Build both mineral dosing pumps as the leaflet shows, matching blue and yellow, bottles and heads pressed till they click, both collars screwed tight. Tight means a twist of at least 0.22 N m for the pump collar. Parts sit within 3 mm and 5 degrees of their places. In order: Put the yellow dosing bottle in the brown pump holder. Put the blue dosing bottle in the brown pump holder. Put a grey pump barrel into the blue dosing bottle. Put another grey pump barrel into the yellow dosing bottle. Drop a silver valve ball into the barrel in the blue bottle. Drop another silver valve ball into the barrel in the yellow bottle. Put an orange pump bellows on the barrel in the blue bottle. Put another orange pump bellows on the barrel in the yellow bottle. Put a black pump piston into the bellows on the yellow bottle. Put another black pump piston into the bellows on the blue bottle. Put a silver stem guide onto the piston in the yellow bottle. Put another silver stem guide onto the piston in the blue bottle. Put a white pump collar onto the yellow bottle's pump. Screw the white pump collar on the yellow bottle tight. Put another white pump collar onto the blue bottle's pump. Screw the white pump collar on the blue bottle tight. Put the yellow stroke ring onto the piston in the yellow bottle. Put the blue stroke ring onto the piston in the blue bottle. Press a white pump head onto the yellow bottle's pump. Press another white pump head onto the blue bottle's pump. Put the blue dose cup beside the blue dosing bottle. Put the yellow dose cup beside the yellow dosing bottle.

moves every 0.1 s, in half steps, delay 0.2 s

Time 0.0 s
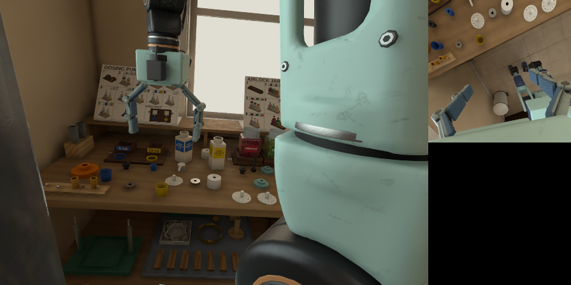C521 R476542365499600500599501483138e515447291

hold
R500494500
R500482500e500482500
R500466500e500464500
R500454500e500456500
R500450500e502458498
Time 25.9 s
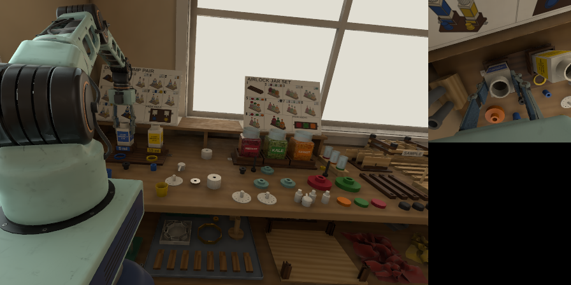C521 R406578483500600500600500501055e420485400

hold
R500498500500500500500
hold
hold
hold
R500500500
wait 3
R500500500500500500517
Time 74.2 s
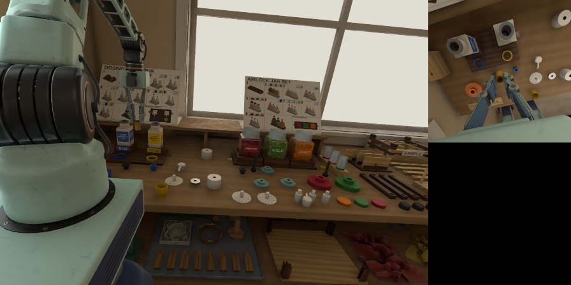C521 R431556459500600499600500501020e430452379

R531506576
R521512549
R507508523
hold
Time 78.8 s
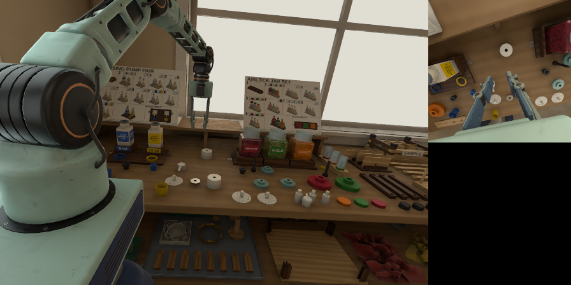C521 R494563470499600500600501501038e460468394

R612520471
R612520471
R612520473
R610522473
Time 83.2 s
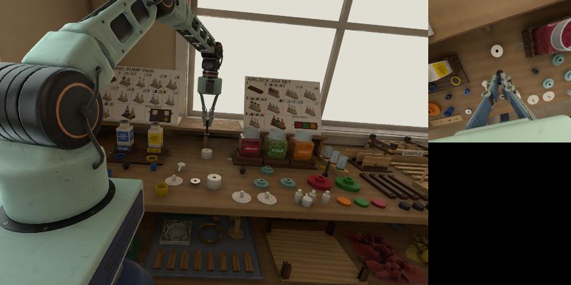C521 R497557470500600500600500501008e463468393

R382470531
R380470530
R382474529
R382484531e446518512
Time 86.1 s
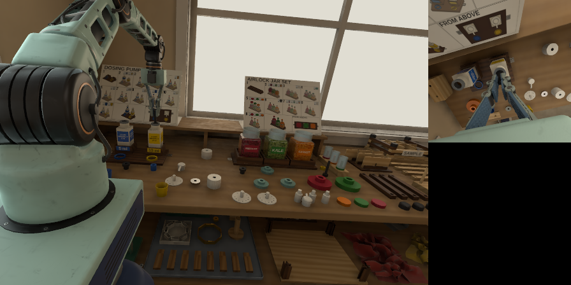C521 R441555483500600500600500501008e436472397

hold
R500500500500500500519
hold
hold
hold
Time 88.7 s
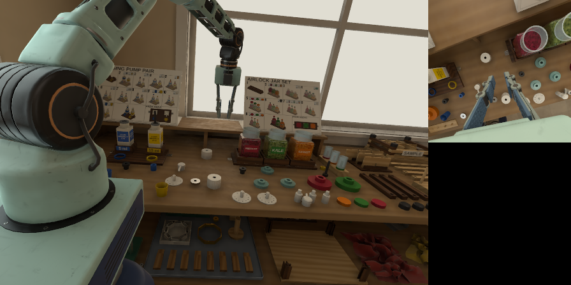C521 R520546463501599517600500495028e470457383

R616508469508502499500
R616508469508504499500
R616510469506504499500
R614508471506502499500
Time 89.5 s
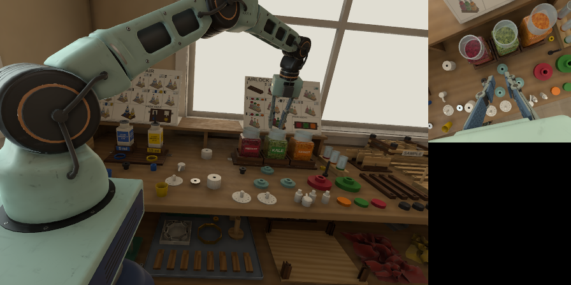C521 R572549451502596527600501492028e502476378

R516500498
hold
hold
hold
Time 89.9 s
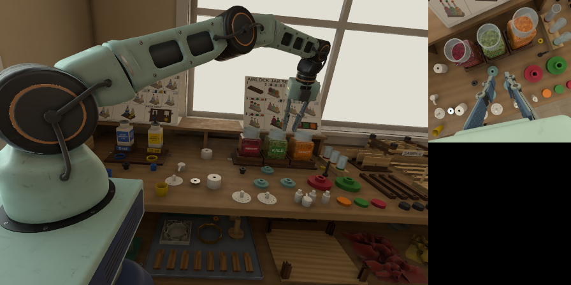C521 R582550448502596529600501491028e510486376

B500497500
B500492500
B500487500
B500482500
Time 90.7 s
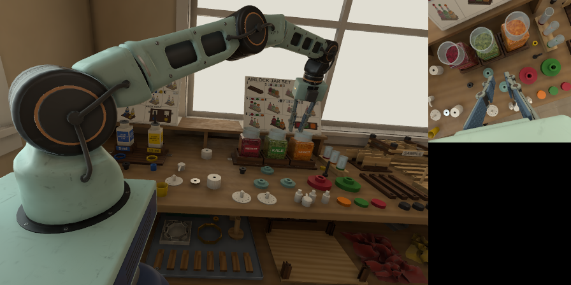C521 R590550448503596529600500491028e518485376

B500465500
B500464500
B500464500
B501465500
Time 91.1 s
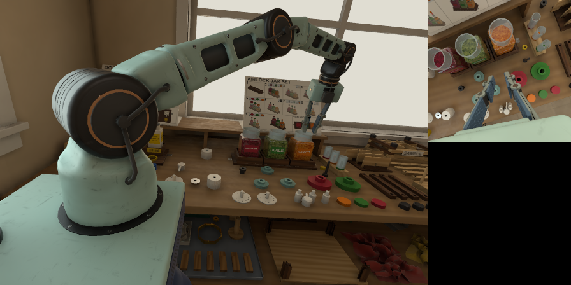C521 R604550448503596529600500491028e532485376

B501467500
B500469500
B500472501
B500476501
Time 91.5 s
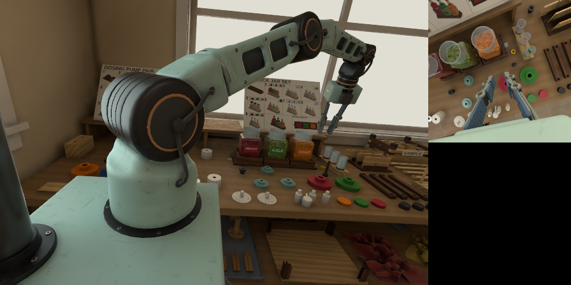C521 R620550449502596529600500491028e548485376

B500480500
B500485499
B500490500
B500495500
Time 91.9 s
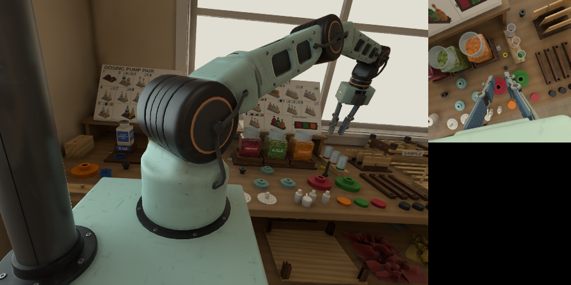C521 R631550449502596529600500491028e559485376

hold
hold
R502514500502498500500
R504532500504496500500
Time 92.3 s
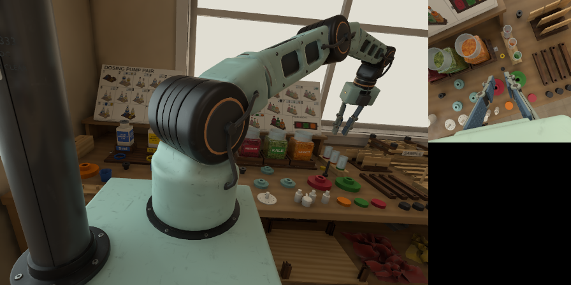C521 R634550449502596529600500491028e562485376

R508556501508494499500
R508576503510492499500
R507584505510490499500
R509582505512490499500
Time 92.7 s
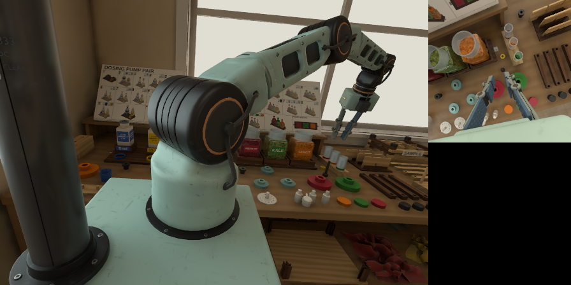C521 R635557449502595533600500494028e562486375

R508562501510494499500
R504538500506496499500
R502518502
hold
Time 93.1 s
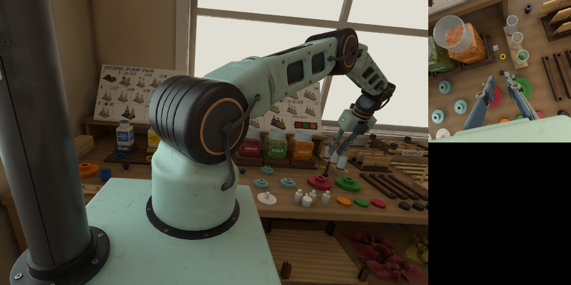C521 R637574450499592540600501500028e566491374

hold
hold
R500508502
R499518506
R500532514
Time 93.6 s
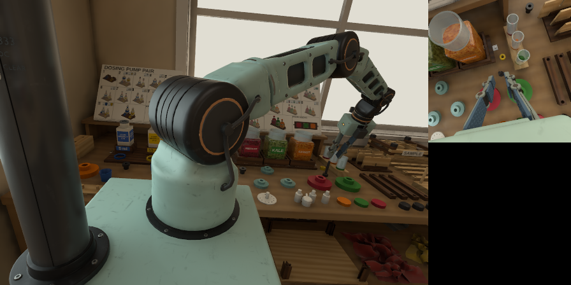C521 R637576450499591541600500501028e567492374

R502540520
R500544520
R500540516
R501528512
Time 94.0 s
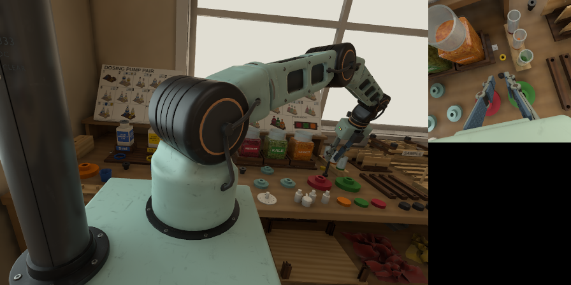C521 R637583453499591541600500501028e568499375

R501518510
R499510506
hold
hold
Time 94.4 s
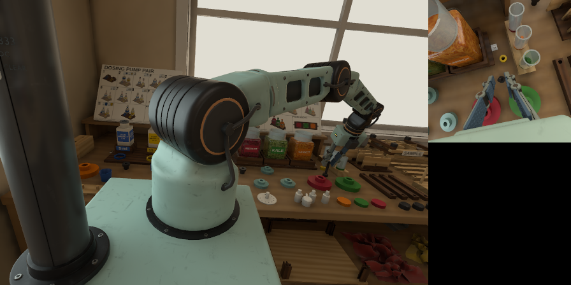C521 R637589456499591541600500501028e568506377

hold
R500500500500500500472
hold
hold
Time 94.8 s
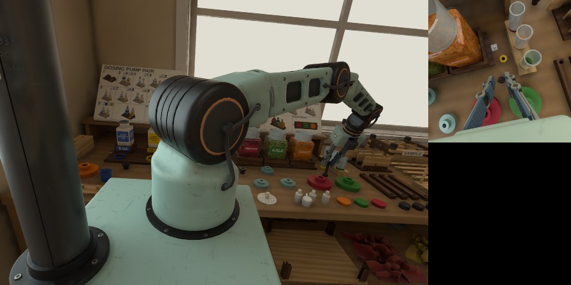C521 R637590456499591541600500501028e568506377

hold
hold
hold
R500496500
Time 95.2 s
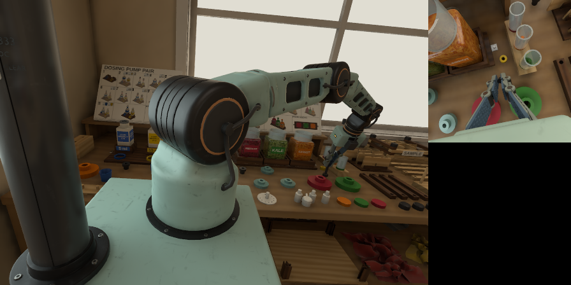C521 R637590456499591541600500501009e568506377

R502478500
R498454500
R482424500
R461408504
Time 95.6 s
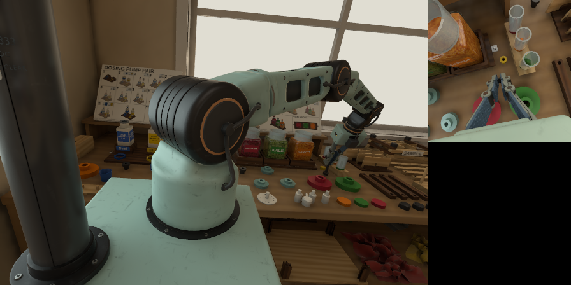C521 R637587456499591541600500501008e568505377

R427422506
R397452506
R380468506e423392503
R377474506
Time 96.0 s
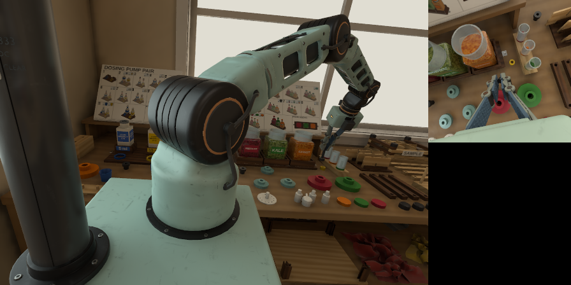C521 R625570457500591542600500501008e561484376

R377478506
R378478506
R376476508
R376476508
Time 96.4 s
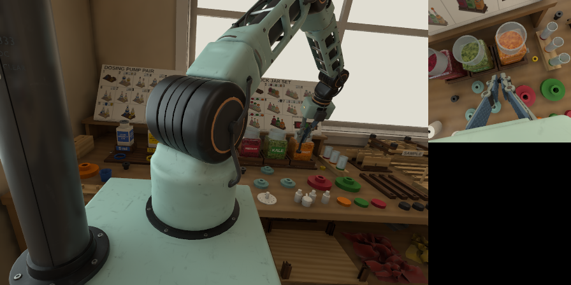C521 R598564458500591541600499501008e544463375

R378476508
R378476506
R376476508
R376476508
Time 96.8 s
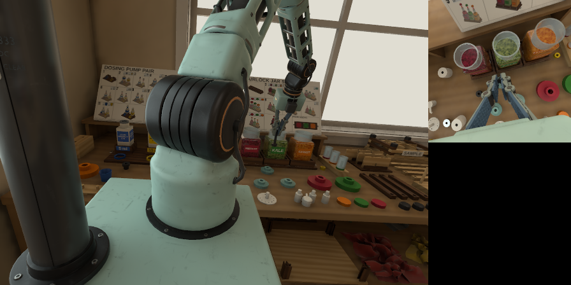C521 R571559459500591541600500501008e528450371

R378476508
R378476508
R376476508
R378476508500498500500
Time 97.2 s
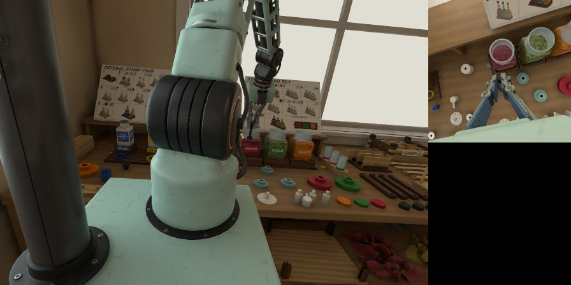C521 R543554460500591541600500501008e514442367

R378476508
R378476508
R376474510
R378476508
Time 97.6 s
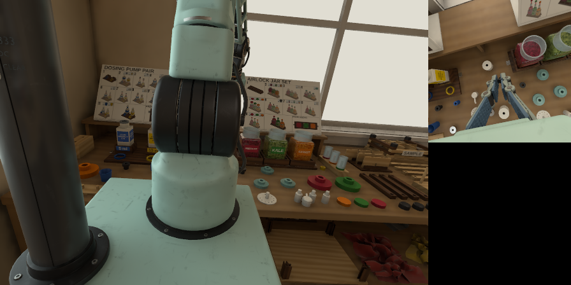C521 R516548462499591541600500502008e501438362

R380476508
R378476508e449502490
R380476508
R384478507
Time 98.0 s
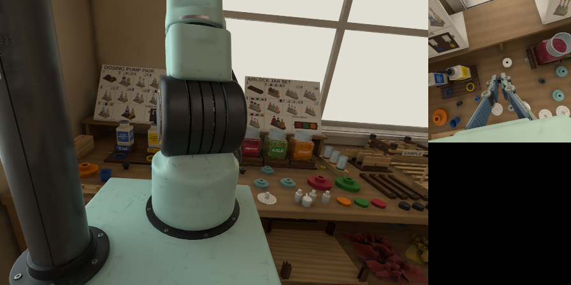C521 R489543463499591541600500502008e490437358

R409482505
R437488505
R470494502
R490498501
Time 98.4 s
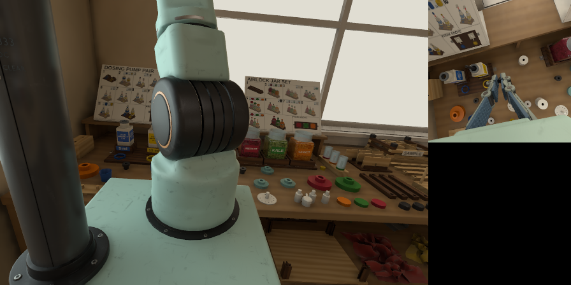C521 R466538464499591540600500502008e480438357

hold
hold
hold
B500504500
B500509500
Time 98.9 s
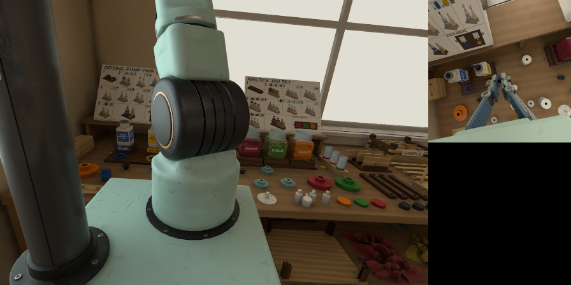C521 R464538464499591541600500502008e479438357

B500514500
B500519500
B501524500
B501527500
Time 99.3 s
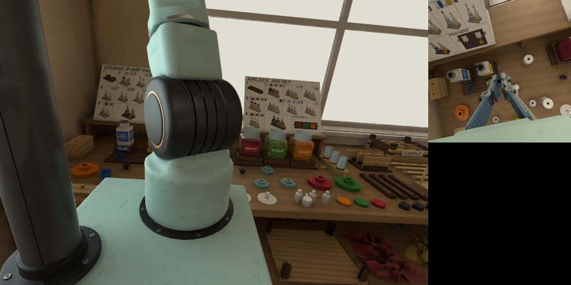C521 R460538464499591541600501502008e475438357

B501530500
R500500500 B500532500
B500534500
B501535500
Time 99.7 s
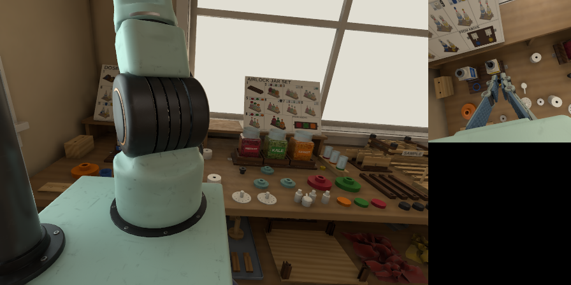C521 R449538464499591541600501502008e463438357

B501536500
B501536500
B500535500
B500533500
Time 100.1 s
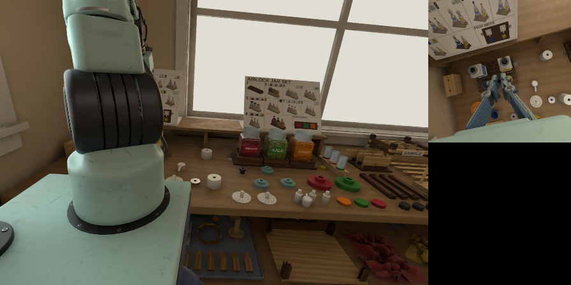C521 R433538465499591541600500502008e448438358

B500531500
B501528500
B501525500
B500521500
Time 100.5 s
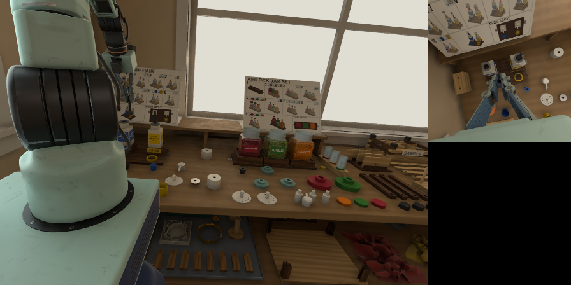C521 R418538465499591541600500502008e433438358

B500517500
B500512500
B500507500
hold
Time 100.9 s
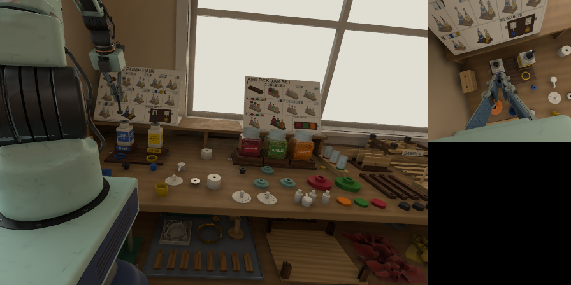C521 R408538465499591541600500502008e423438358

hold
hold
hold
R499504510
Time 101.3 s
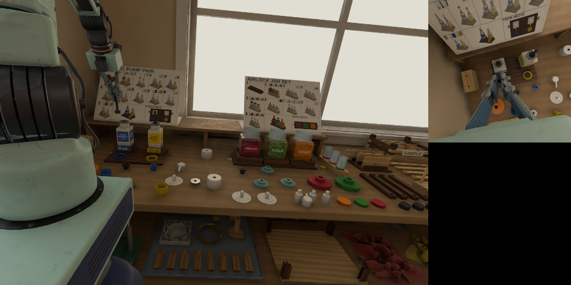C521 R407538465499591541600500502008e422438358

R500510520
R498522538
R496526552
R497530558
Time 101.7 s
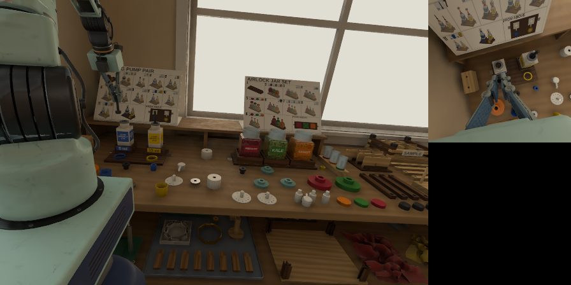C521 R407539467499591540600500502008e421439360

R498530554
R498526538
R500518520
R499508508
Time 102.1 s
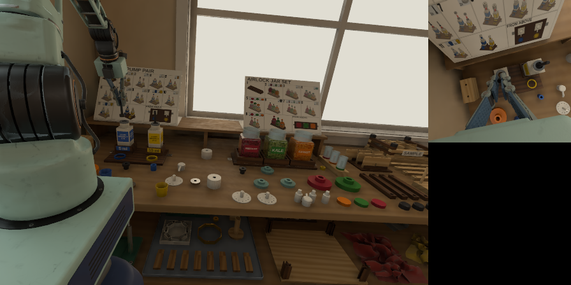C521 R406545479499592540600500502008e418447371

hold
hold
hold
hold
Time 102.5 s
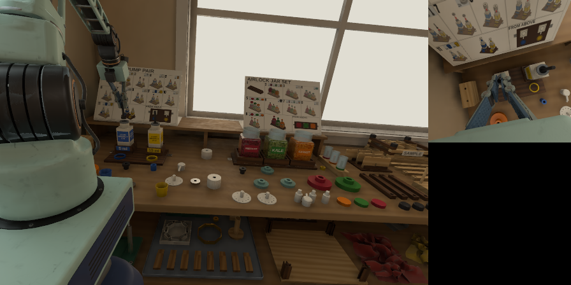C521 R406548482499591541600500502008e418449374

R500504500
R500506500
R500506500
R500506500
R500508500
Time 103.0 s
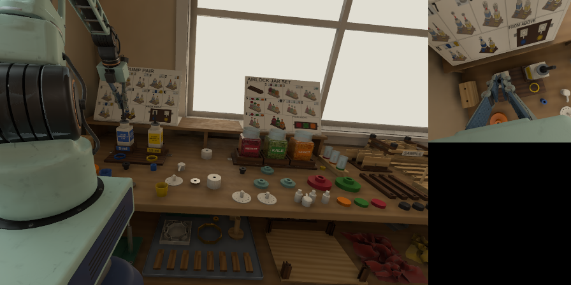C521 R406549482499591541600500502008e418449374

R500510500
R500510500
R500510500
R500510500
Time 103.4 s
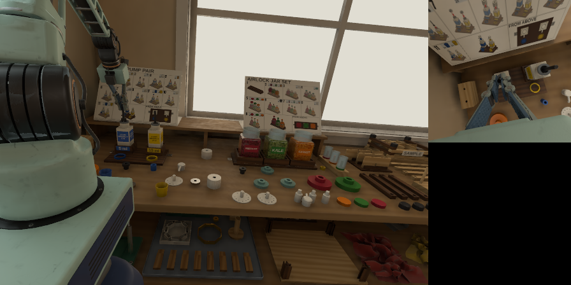C521 R406550482499591541600500502008e418449375

R500512498
R500510500
R500510500
R500510500
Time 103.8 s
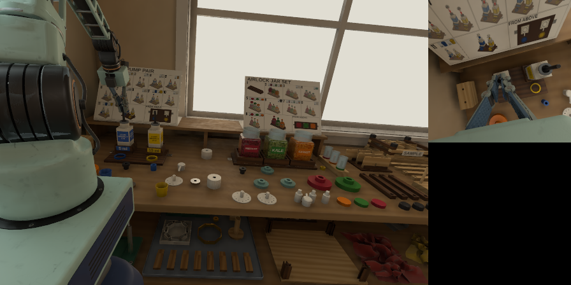C521 R406553482499591541600500502008e417450375

R500508498
hold
hold
hold
